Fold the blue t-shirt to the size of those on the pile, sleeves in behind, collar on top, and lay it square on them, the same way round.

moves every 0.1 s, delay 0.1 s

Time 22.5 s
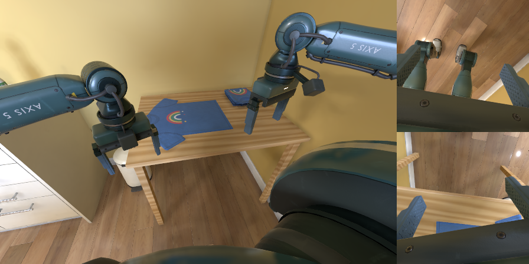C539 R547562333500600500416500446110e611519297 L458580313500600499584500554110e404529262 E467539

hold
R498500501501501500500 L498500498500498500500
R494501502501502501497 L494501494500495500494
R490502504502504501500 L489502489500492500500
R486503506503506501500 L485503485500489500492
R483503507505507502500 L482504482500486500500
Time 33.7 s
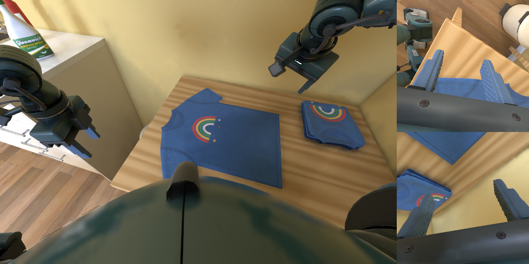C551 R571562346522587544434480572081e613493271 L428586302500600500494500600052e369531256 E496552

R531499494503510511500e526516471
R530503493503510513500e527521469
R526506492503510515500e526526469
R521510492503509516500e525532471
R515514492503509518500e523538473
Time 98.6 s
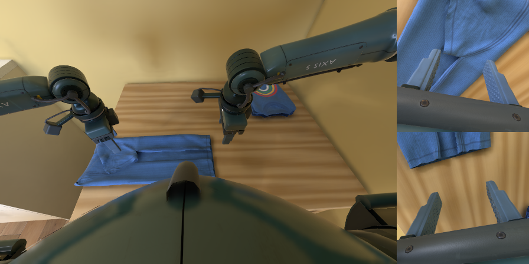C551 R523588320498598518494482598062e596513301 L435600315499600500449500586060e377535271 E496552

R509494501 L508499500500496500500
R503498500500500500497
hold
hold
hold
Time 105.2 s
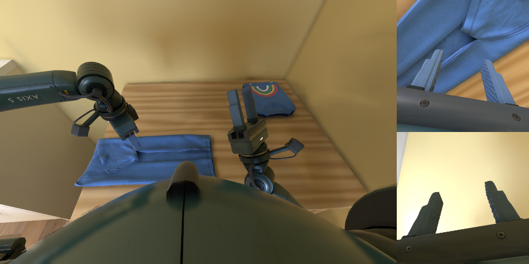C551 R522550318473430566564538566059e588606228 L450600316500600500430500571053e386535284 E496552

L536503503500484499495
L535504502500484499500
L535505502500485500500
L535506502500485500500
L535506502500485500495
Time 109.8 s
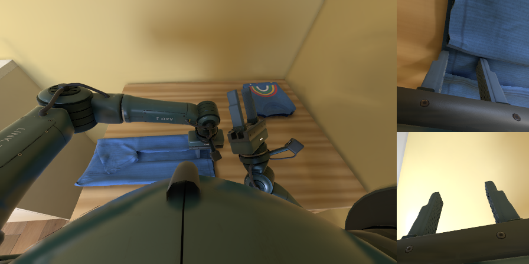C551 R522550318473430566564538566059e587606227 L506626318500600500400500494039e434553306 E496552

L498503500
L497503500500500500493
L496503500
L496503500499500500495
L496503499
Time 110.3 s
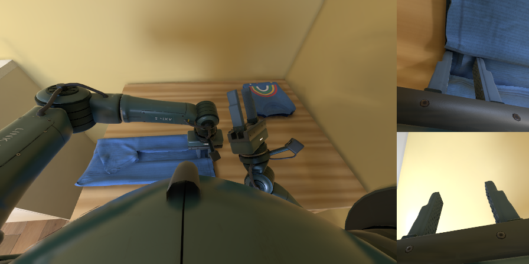C551 R522550318473430566564538566059e587606227 L505626318501600500400501494025e433553306 E496552

L496503499500500500495
L496503499
L496503500500500501492
L495503500
L495503500500499500494
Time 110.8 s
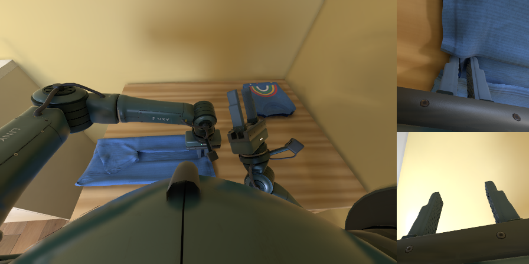C551 R522550318473430566564538566059e587606227 L503626317500600500400500494012e432553305 E496552

L494503500500500500494
L494503500
hold
hold
hold
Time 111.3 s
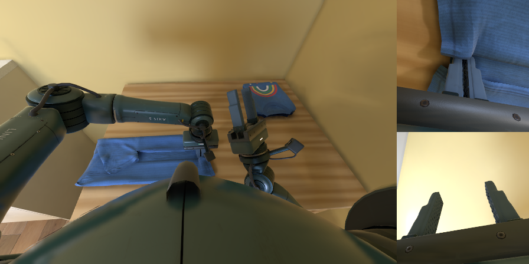C551 R522550318473430566564538566059e587606227 L502626317501600500400501494004e430552305 E496552

L498502499
L498501499
L499500500
hold
L500499500
hold
L500500500
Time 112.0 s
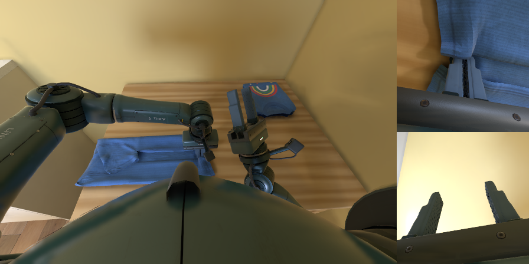C551 R522550318473430566564538566059e587606227 L501626317500600500400500494004e430552305 E496552

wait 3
L499498500
L498495500500499500500
L497492500500499499500
L496490499500500498500
L494488499500500497500
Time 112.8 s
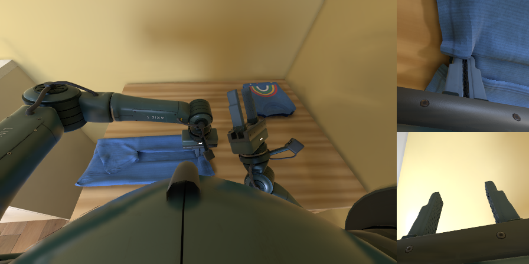C551 R522550318473430566564538566059e587606227 L501623317501600500400501493004e428551305 E496552

L493487500500500496500
L495491500
hold
hold
hold
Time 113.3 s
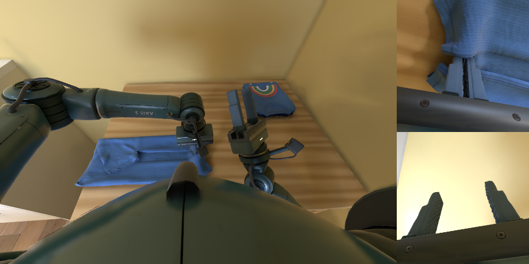C551 R522550318473430566564538566059e587606227 L498619317505600500400505493004e424549304 E496552

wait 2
L499500500
L497496500500500499500
L493492500501500498500
L489486500501500496500
L486483499500500495500
L484479499500500494500
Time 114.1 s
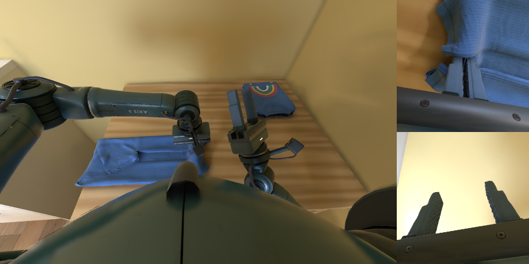C551 R522550318473430566564538566059e587606227 L495615317509600501401509493004e416547303 E496552

L482478499500500494500
L480478499500501493500
L479478499501501493500
L480478499501500493500
L480478499500500494500
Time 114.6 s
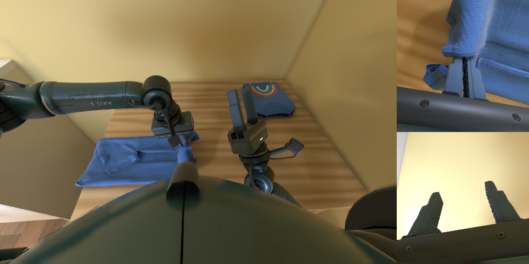C551 R522550318473430566564538566059e587606227 L485604316521598502402521494004e400543295 E496552

L479479499500500493500
L479479499500500493500
L478478499500500493500
L479478499500501492500
L478479499500500492500
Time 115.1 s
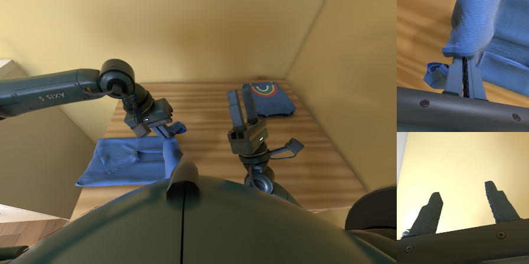C551 R522550318473430566564538566059e587606227 L474592316533594502406533494004e386540284 E496552

L477481499500500492500
L476483499501500492500
L475486499501500492500
L473489499500500491500
L472491499500500490500
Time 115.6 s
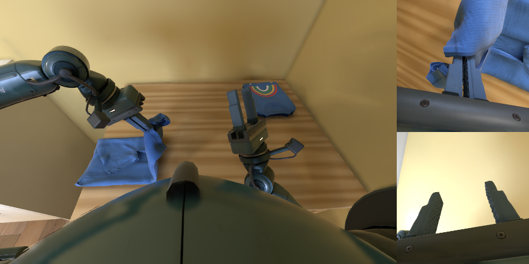C551 R522550318473430566564538566059e587606227 L462583315547588503412547495004e375540268 E496552

L472492499501500490500
L472493498501500490500
L472496499500500490500
L473500499500500491500
L473506499500501491500
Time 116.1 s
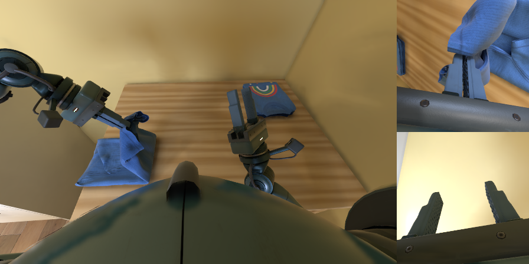C551 R522550318473430566564538566059e587606227 L447580315562578504422562495004e368540252 E496552

L475511499501501491500
L477514499501500492500
L480515499500500494500
L484513500500500495500
L489511500500500496500
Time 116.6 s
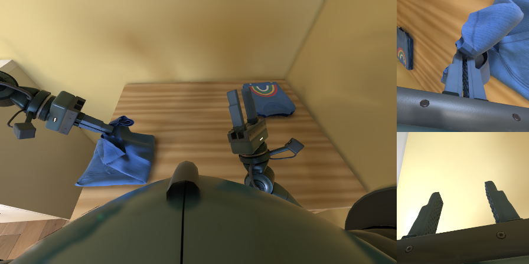C551 R522550318473430566564538566059e587606227 L435586314572569504431572496004e366541243 E496552

hold
L498502500
hold
L500500500
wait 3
L501500500
hold
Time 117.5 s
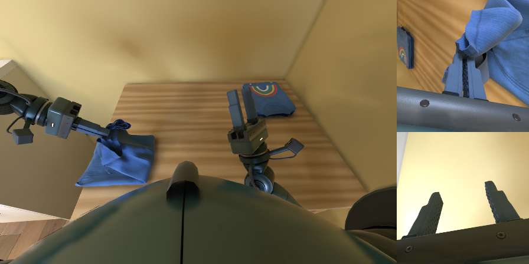C551 R522550318473430566564538566059e587606227 L433588314574567505433574496004e366541243 E496552

hold
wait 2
L497502499500500499500
L494504499500500498500
L490508500500500497500
L488510500500500496500
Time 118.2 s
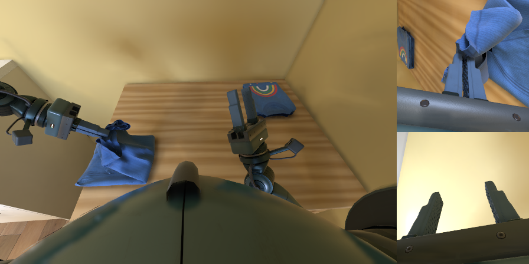C551 R522550318473430566564538566059e587606227 L432589314575566505434575496004e366541242 E496552

L486512500500500495500
L484513499501500494500
L484514499501500494500
L484515499500500495500
L485515499500500495500
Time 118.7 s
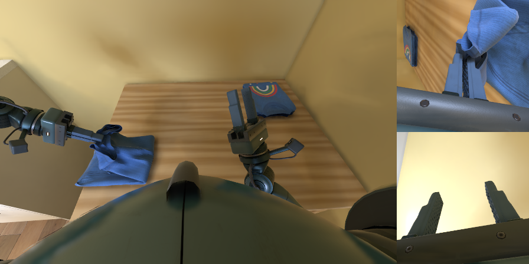C551 R522550318473430566564538566059e587606227 L424596314581558505442581497004e366542241 E496552

L485515500500500495500
L485515500500500494500
L485515499501500494500
L485515499501500494500
L486515499500500494500e502506509
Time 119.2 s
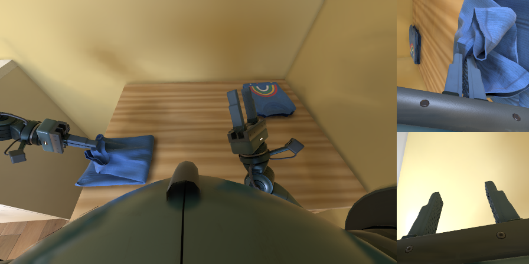C551 R522550318473430566564538566059e587606227 L416603313587550505450587497004e367546242 E496552

L486516500500500493500
L485515500501500493500
L486516499500500494500
L486516499500500494500
L486516499500500493495
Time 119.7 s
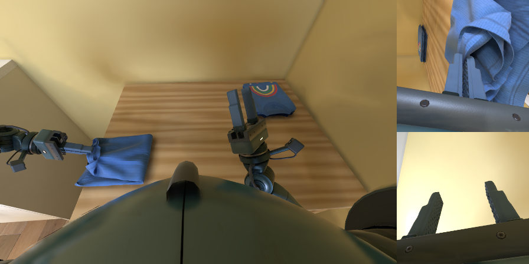C551 R522549318473430566564538566059e587606227 L409611313592539505461592497004e369551248 E496552

L486516499501500493500
L487515499501500493500
L489513499500500494500
L491510500500500496500
L494507500500500497500
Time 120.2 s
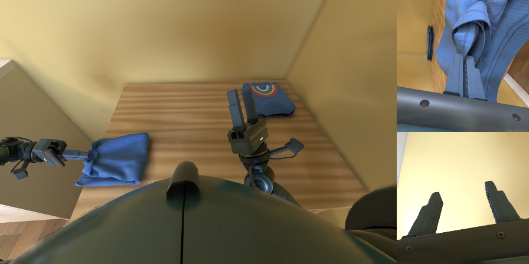C551 R522549318473430566564538566059e587606227 L402619312596528506472596498003e373560254 E496552

hold
L499501500500500499500
hold
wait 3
L499500500
hold
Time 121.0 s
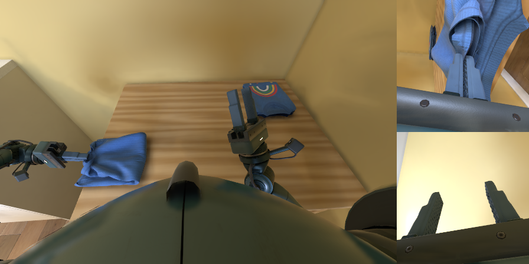C551 R522549318473430566564538566059e587606227 L401620312596526506474597498003e374561255 E496552

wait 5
L500501500
L500500500500500500510
L499499500
L499497501500500500518
L497496501500500501500
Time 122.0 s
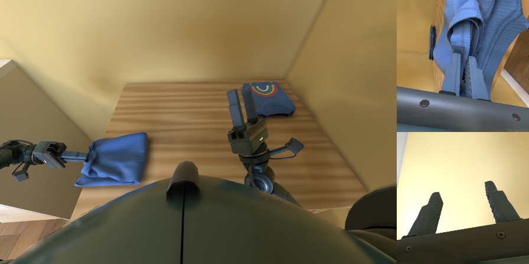C551 R522549318473430566564538566059e587606227 L400620312596526506474597498017e374561255 E496552

L495495500500500502507
L491496499500500503500
L488497499500500505504
L484497499499500507500
L481495499499500509508
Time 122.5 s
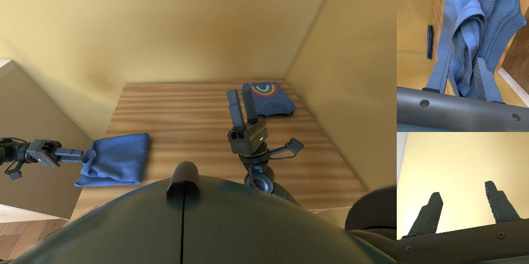C551 R522549318473430566564538566059e587606227 L396618312595531506469595498032e373558254 E496552

L481491499499500512500
L482486499499500514510
L487480499499500515500
L492475499499500516511
L499472500499500517500
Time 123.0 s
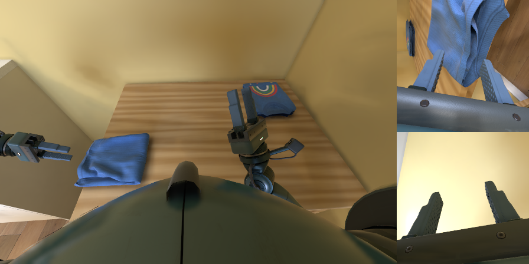C551 R522549318473430566564538566059e587606227 L388611312585553505448585496055e368547247 E496552

L503473500500500516500
L503483500500500510500
L501494500
hold
hold
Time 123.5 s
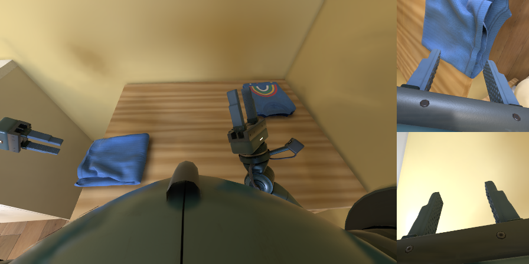C551 R522549318473430566564538566059e587606227 L388602312574567505433574496060e366542241 E496552

hold
L504500500500500502504
L509500500500500505510
L514500501499500509500
L517500501499500512508
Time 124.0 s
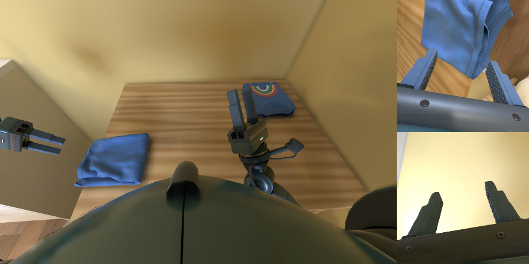C551 R522549318473430566564538566059e587606227 L391602312571570504430571496070e366541240 E496552

L520501501499500514500
L522501501499500515509
L524502502499500516500
L524502502499500516505
L525502502499500516500
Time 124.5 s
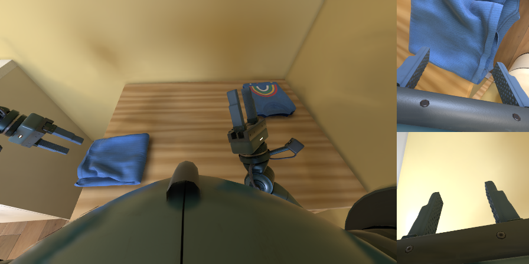C551 R522549318473430566564538566059e587606227 L402603313550587503413550495091e366539239 E496552

L526503502499500515503
L528506502499500515500
L530510502499500515503e505503526
L529513502499499516500
L526515502499499516500
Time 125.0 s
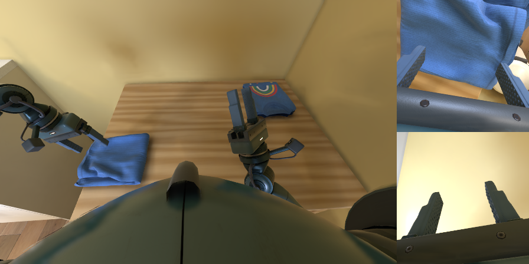C551 R522549318473430566564538566059e587606227 L416606314524597501403524495098e368541250 E496552

L522518501499500514500
L516520501499500513500
L510523500500500509500
L505524500500500505503
L502521500
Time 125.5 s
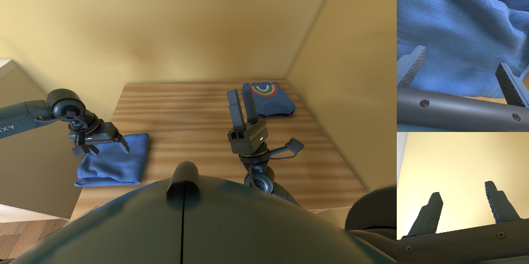C551 R522549318473430566564538566059e587606227 L425617314502600500400502494098e373546262 E496552

L501515500
L500508500
L500503500500500500497
L500500500
hold
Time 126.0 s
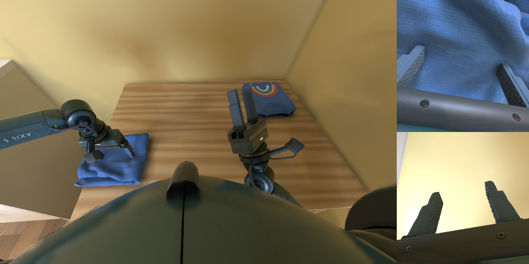C551 R522549318473430566564538566059e587606227 L425622314501600500400501494098e374548263 E496552

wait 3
L500501500500500500503
hold
L500502500
L500503500500500500497
hold
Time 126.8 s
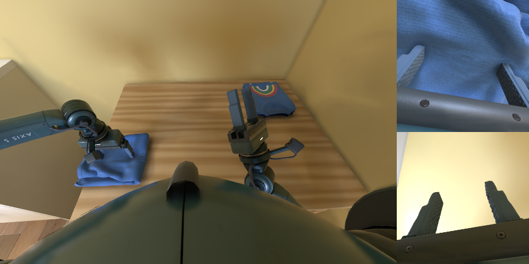C551 R522549318473430566564538566059e587606227 L425622314501600500400501494100e374548263 E496552

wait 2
L500501500
L500502500
L500502500500500500503
hold
L500501500500500500497
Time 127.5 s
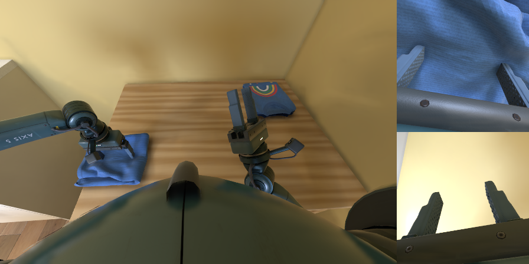C551 R522549318473430566564538566059e587606227 L425623314501600500400501494101e374548264 E496552

hold
hold
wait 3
L500501500500500499503
hold
L500501500500500500497
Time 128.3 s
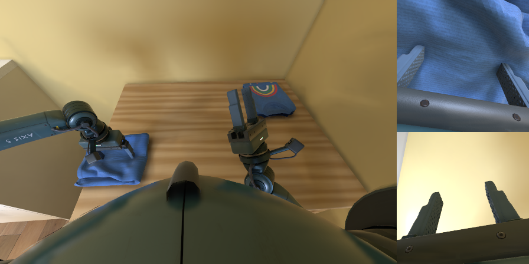C551 R522549318473430566564538566059e587606227 L425623314501600500400501494101e374548264 E496552

hold
hold
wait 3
L500501500500500499503
hold
hold
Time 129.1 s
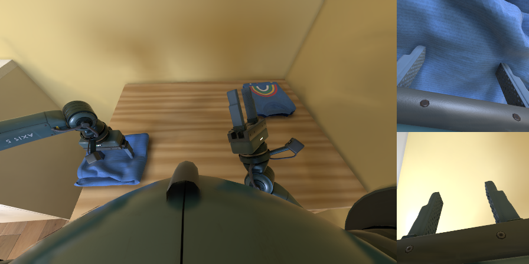C551 R522549318473430566564538566059e587606227 L425623314501600500400501494101e374548264 E496552

L500501500500500500497
L500502500
L500502500500500500490
hold
L500502499499500500510
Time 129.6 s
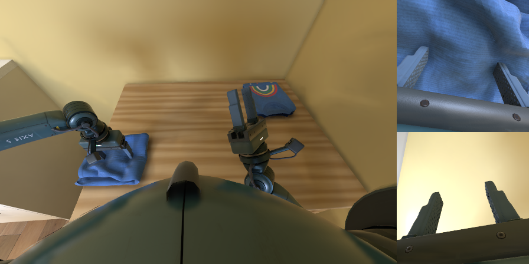C551 R522549318473430566564538566059e587606227 L425623314500600500400500494090e374548264 E496552

hold
hold
L499501500500500499500
hold
hold
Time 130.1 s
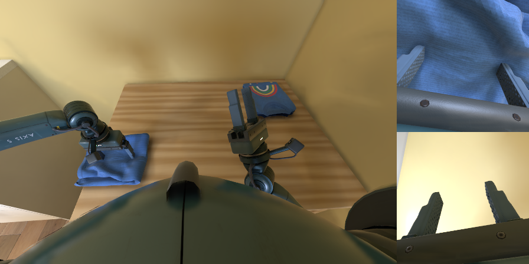C551 R522549318473430566564538566059e587606227 L425623314501600500400501494100e374548264 E496552

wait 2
L501502500500500500500
L504502500500501500500
L508502501500502500500
L512502501500503500500
L515502501500503500500
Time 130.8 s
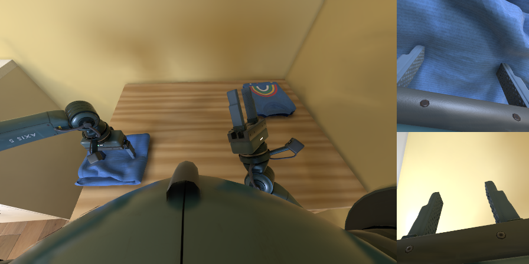C551 R522549318473430566564538566059e587606227 L427623315500600500400500496100e375549266 E496552

L517502501500504499500
L517502501500504499500
L517501501500504499500
L517502501500504500500
L517502501500504500500
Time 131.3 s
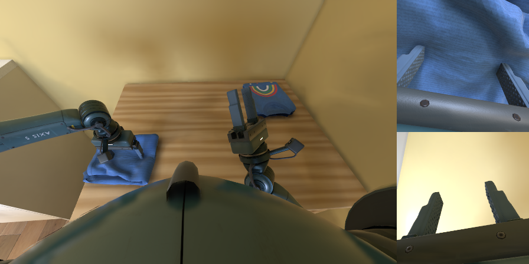C551 R522549318473430566564538566059e587606227 L435623315500600500400500503100e379551271 E496552

L516502500500506499500
L514502500500507499500
L514502499500509499500
L514502499500511500500
L514502499500512500500
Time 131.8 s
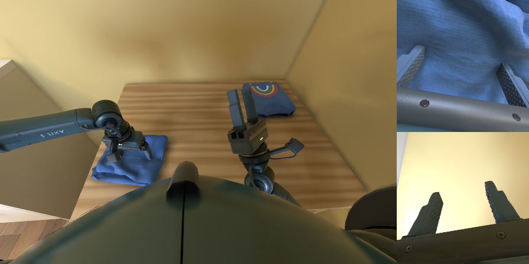C551 R522549318473430566564538566059e587606227 L443623315500600500401500514100e382553276 E496552

L513502499500512499500
L513502499500512499500
L513502499499512499500
L513502499499512499500
L512502499500512499500
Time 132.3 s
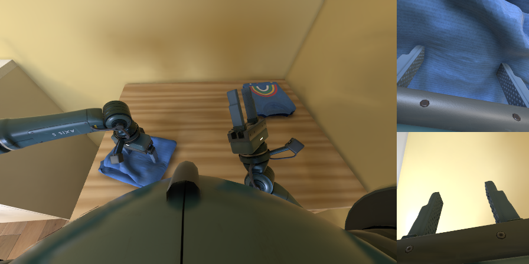C551 R522549318473430566564538566059e587606227 L449623315500600500406500535100e386553280 E496552

L512502498500512500500
L512501498500512500500
L511501498500512499500
L510502498500512499500
L510502497499511499500
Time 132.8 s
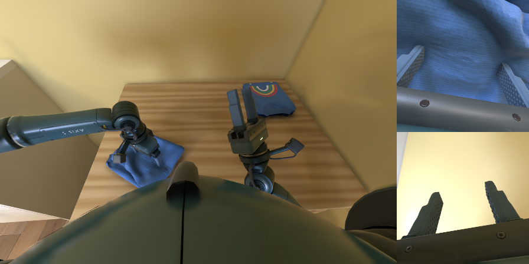C551 R522549318473430566564538566059e587606227 L455623314500600501415499553100e389554283 E496552

L509502497499510500500
L507502498500509500500
L505501498500507499500
L503501499499504499500
hold
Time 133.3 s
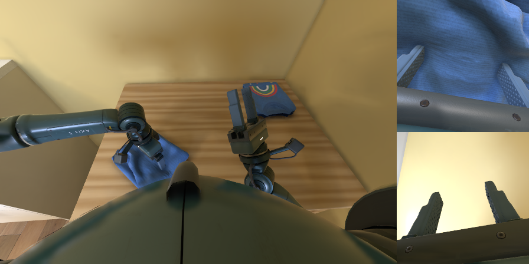C551 R522549318473430566564538566059e587606227 L458623313500600500424500565100e391554285 E496552

hold
hold
L501502500500502500500
L502502500500504500500
L504502500500506499500
L506502500500508499500
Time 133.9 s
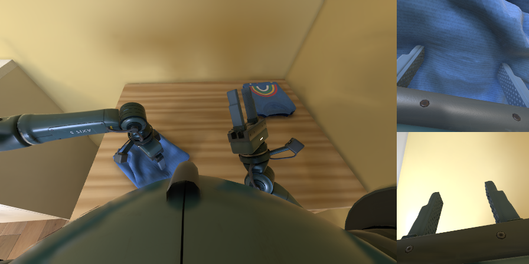C551 R522549318473430566564538566059e587606227 L459623313499600500427499568100e391554285 E496552

L508502500500510500500
L510502500499511500500
L510502499499511500500
L509502497499512499500
L509502496500512499500
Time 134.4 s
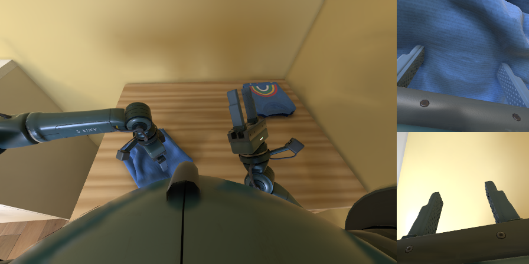C551 R522549318473430566564538566059e587606227 L463623313499600500440499580100e394554288 E496552

L510502495500512499500
L510502494499512500500
L509502493499513500500
L509502493500513500500
L509502492500512500500
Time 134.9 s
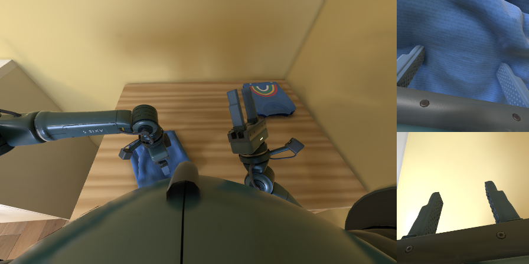C551 R522549318473430566564538566059e587606227 L467623310500600500458500591100e397555290 E496552

L508502492499512500500
L508502491499512500500
L507502490499512499500
L508502489499511499500
L508502488499510500500
